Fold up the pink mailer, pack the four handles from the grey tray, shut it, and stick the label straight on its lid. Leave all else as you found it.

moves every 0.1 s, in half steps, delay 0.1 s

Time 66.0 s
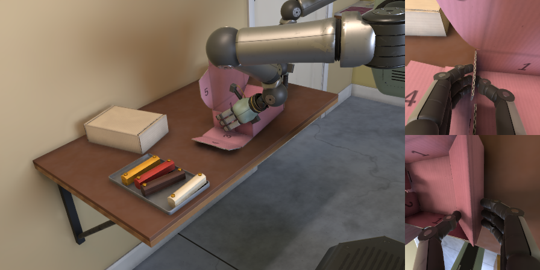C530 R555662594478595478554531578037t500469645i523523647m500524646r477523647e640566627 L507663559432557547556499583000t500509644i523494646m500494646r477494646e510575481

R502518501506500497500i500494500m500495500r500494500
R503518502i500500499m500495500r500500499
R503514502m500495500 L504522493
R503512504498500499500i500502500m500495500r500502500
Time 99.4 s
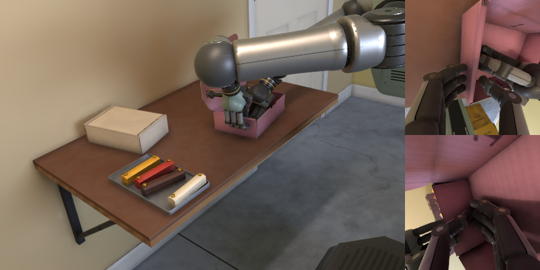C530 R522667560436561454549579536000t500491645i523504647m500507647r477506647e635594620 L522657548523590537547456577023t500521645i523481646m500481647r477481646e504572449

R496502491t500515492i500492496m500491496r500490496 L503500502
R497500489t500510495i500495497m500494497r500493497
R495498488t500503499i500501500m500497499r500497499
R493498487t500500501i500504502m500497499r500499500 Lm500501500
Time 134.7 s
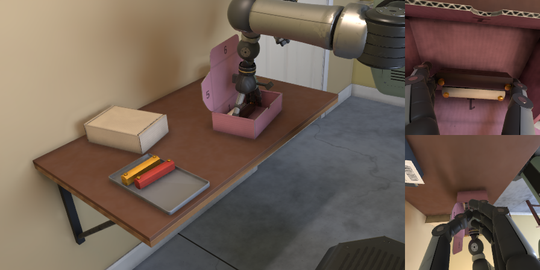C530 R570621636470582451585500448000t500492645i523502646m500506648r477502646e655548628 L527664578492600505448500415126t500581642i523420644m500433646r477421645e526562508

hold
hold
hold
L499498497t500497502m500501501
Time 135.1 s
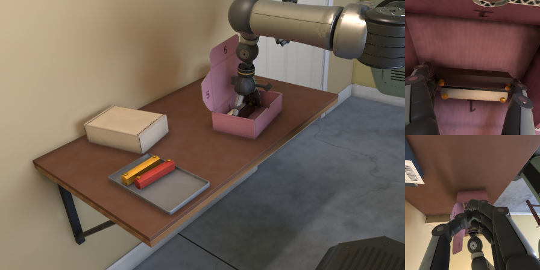C530 R570621635470582451585500448000t500492645i523502646m500506648r477502646e655548628 L526666578492600505447500415126t500581642i523420644m500433646r477421645e526563508

L499496497t500501500m500500501
Li500499500m500499500r500499500
Lt500501499i500499499r500499499
Li500498499r500498499
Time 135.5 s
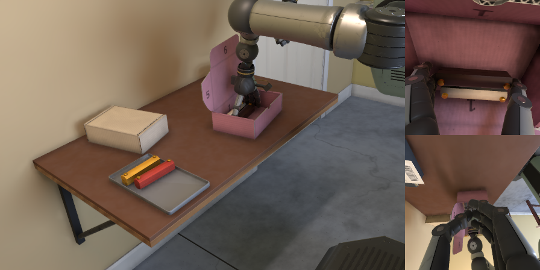C530 R570621636470582451585500448000t500492645i523502646m500506648r477502646e655548627 L526666578492600505447500415126t500583642i523419644m500430646r477420644e526563508

Lt500501498i500498498m500499500
L500494496t500505496i500495497m500495500r500495497
L502488497t500504497i500498498m500492499r500497498
L502470497t500502500i500501500m500491498r500499499e503480502
L503452495t500498501i500503501m500493497r500501500e503466499
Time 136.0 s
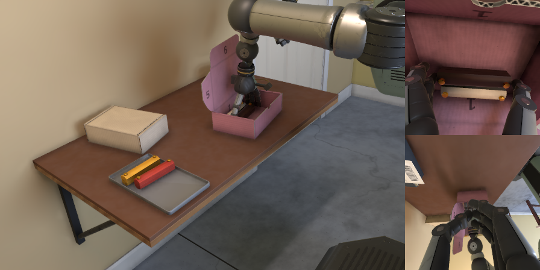C530 R570621636470582451585500448000t500492645i523502646m500506648r477502646e655548628 L526665578492600505447500415126t500585639i523416641m500426645r477417642e526562508

L503434490t500497502r500502500
L505426480
L501428457i500501501r500501500
L497444432499502497500
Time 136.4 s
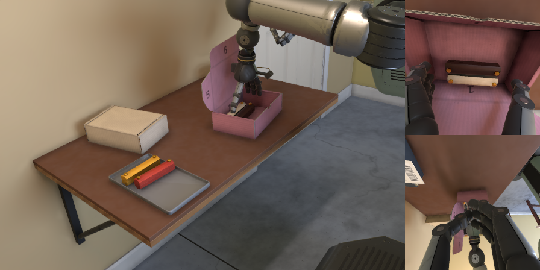C530 R570621636470582451585500448000t500492645i523502646m500506648r477502646e655548628 L526652577492600505447500415126t500584640i523418642m500419643r477419642e525553504

L484462413499504497500
L473478405497506498500t500499500
L465490403497506498500e464484420
L460492407497506496500
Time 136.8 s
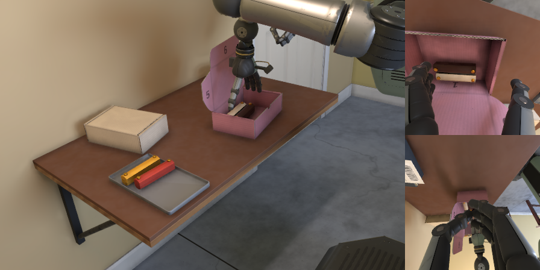C530 R570621635470582451585500448000t500492645i523502646m500506648r477502646e655548628 L524643560493600505445500416126t500583641i523419643m500419643r477419642e516546488

L454494410497506496500
L449498412497506498500
L444500416498506499500
L440500418498504499500e487496424
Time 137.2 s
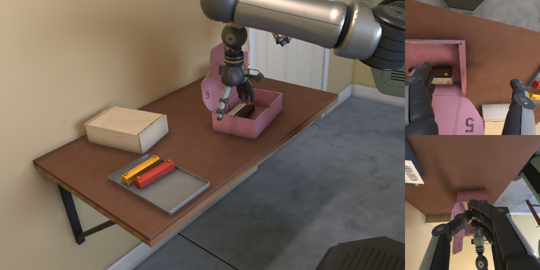C530 R570621635470582451585500448000t500492645i523502646m500506648r477502646e655548628 L514642540495600503441500419126t500582641i523419643m500419643r477419642e509545469

L435500424499504497500
L431500431499506497500
L423502436497506498500
L418502442497506498500
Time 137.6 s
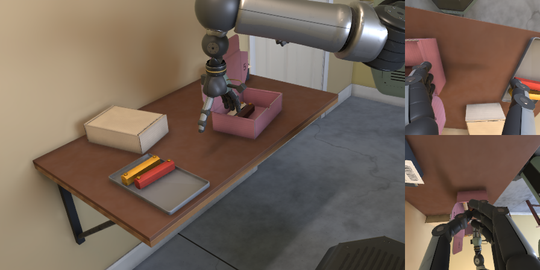C530 R570621635470582451585500448000t500492645i523502646m500506648r477502646e655548628 L502642526496600503439500421126t500582641i523419643m500419643r477419642e507545453

L417502444498506499500
L418502442498506499500e500502479
L419502443498506499500e501500487
L417502444498506499500e499504493
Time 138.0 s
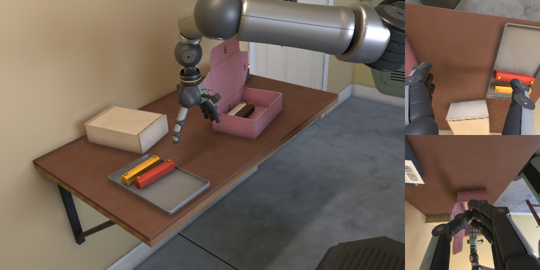C530 R569621635470582451585500448000t500492645i523502646m500506648r477502646e655548628 L484643513498600501435500424126t500582641i523419643m500419643r477419642e507546445

L418504445498506499500e498510499
L417504444498504499500e498508508
L418502445498504499500e497508517
L424500448500506500500e495512525
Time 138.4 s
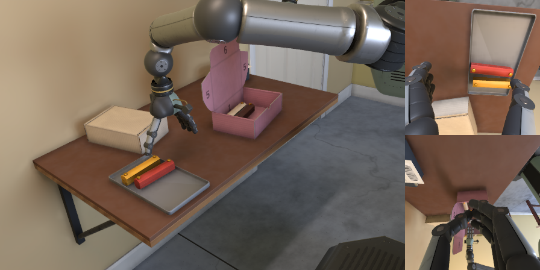C530 R569621635470582451585500448000t500492645i523502646m500506648r477502646e655548628 L463644499500600500431500427126t500582641i523419643m500419643r477419642e507547444

L454500467500504500500e497508521
L484500487
hold
hold
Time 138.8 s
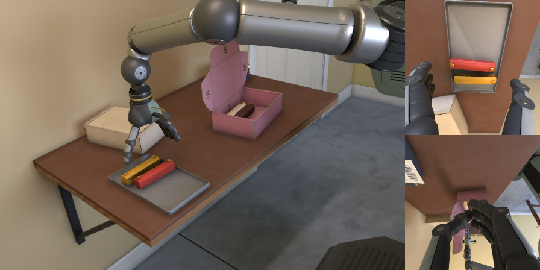C530 R569621635470582451585500448000t500492645i523502646m500506648r477502646e655548628 L452645492501600500429501429126t500582641i523419643m500419643r477419642e506548446

hold
hold
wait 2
L504498500
hold
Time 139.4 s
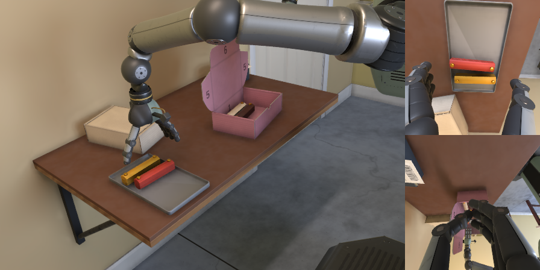C530 R569621635470582451585500448000t500492645i523502646m500506648r477502646e655548628 L452645492500600500429500429126t500582641i523419643m500419643r477419642e506548446

hold
hold
L500538500500502500500t500505497i500496497m500496497r500496497e493536512
L496576503e489560519
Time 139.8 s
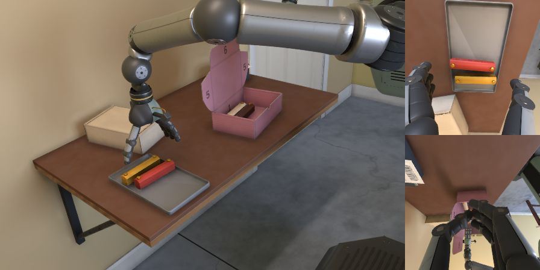C530 R569621635470582451585500448000t500492645i523502646m500506648r477502646e655548628 L452645492500600500429500429126t500582641i523419643m500419642r477419642e506548446

L497584501i500496497e490564517
L499564502r500498499e493550512
L501544498
L503522499
